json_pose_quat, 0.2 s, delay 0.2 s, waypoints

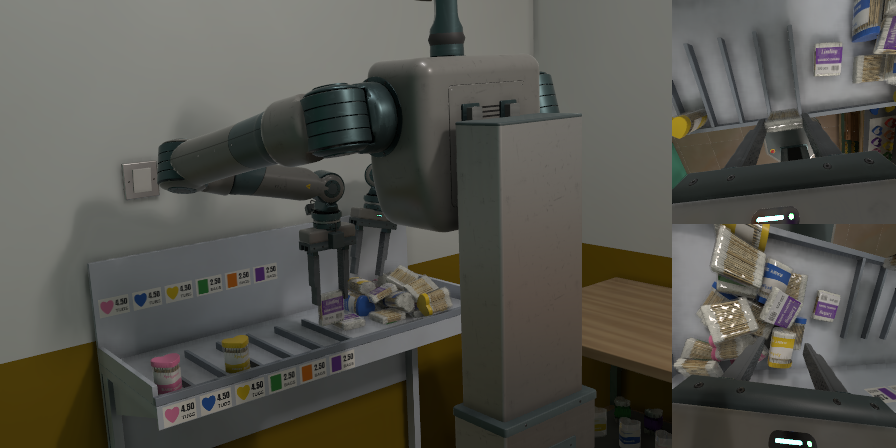R 644 -244 108, -2 24 -97, 5 97 24, 73. L 459 8 126, 2 0 -100, 0 -100 0, 65. Base. Camera -991 999 630, 80 -56 -19, -58 -81 -5
{"right": {"position": [0.644, -0.244, 0.108], "rotation": [0.013, -0.024, -0.992, -0.120], "gripper": 0.073}, "left": {"position": [0.459, 0.008, 0.126], "rotation": [0.002, -1.000, 0.000, -0.011], "gripper": 0.065}, "base": [0.000, 0.000, 0.000]}

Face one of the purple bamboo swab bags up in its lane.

{"right": {"position": [0.644, -0.235, 0.064], "rotation": [0.014, -0.024, -0.993, -0.116], "gripper": 0.070}, "left": {"position": [0.453, 0.008, 0.068], "rotation": [0.002, -1.000, 0.000, -0.015], "gripper": 0.063}}
